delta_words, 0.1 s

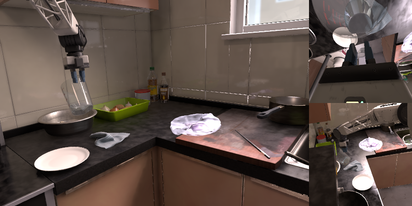R -344 118 1016, 5 100 -6, 80 0 60, 22. Camera 413, -1 23 97, 100 5 0

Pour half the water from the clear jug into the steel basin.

R left 13 up 2 away 16 tipnear 7 tipright 5 close 22
